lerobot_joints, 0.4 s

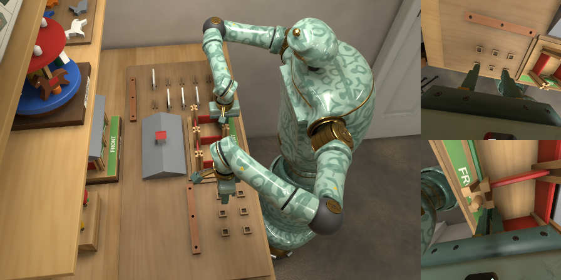R joints 109 19 -97 117 -116 99 -24, 389 -29 74, 1 0 -100, 100 0 1, 7. L joints 137 66 -107 111 151 -123 87, 441 338 205, 1 0 -100, -1 -100 0, 46. Torso joints 258. Base. Camera 540 874 1193, -7 -60 -80, -99 11 0
{"right_j1.pos": 109.5, "right_j2.pos": 19.3, "right_j3.pos": -97.1, "right_j4.pos": 116.7, "right_j5.pos": -115.7, "right_j6.pos": 99.1, "right_j7.pos": -23.6, "right_grip.pos": 6, "left_j1.pos": 136.6, "left_j2.pos": 66.0, "left_j3.pos": -107.3, "left_j4.pos": 111.1, "left_j5.pos": 150.8, "left_j6.pos": -123.0, "left_j7.pos": 86.7, "left_grip.pos": 42, "t1.pos": 258.1, "forward.pos": 0.0, "left.pos": 0.0, "turn_left.pos": 0.0}

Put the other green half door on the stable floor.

{"right_j1.pos": 109.6, "right_j2.pos": 19.4, "right_j3.pos": -97.2, "right_j4.pos": 117.2, "right_j5.pos": -116.2, "right_j6.pos": 99.0, "right_j7.pos": -23.0, "right_grip.pos": 27, "left_j1.pos": 136.6, "left_j2.pos": 66.0, "left_j3.pos": -107.3, "left_j4.pos": 111.1, "left_j5.pos": 150.8, "left_j6.pos": -123.1, "left_j7.pos": 86.7, "left_grip.pos": 42, "t1.pos": 258.1, "forward.pos": 0.0, "left.pos": 0.0, "turn_left.pos": 0.0}
